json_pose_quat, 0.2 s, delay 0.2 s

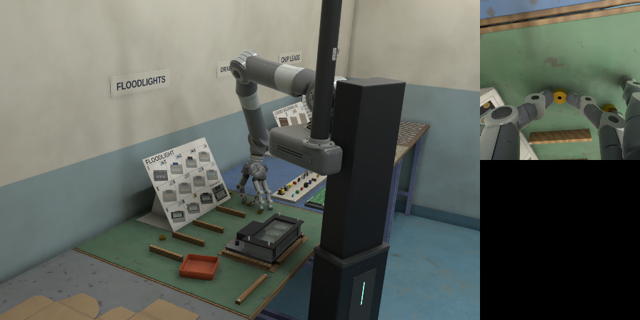R 552 -83 25, -5 21 -98, -97 -23 0, 18, tips 0 -22 176, 30 100 175, 0 19 178, -30 95 176. Base. Camera -965 1114 830, 76 -57 -31, -59 -81 4
{"arm": {"position": [0.552, -0.083, 0.025], "rotation": [0.065, -0.781, 0.616, 0.086], "gripper": 0.018, "thumb": [0.000, -0.022, 0.176], "index": [0.030, 0.100, 0.175], "middle": [0.000, 0.019, 0.178], "ring": [-0.030, 0.095, 0.176]}, "base": [0.000, 0.000, 0.000]}

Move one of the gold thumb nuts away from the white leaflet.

{"arm": {"position": [0.553, -0.083, 0.025], "rotation": [0.066, -0.781, 0.616, 0.085], "gripper": 0.019, "thumb": [0.000, -0.024, 0.176], "index": [0.030, 0.099, 0.175], "middle": [0.000, 0.020, 0.178]}}
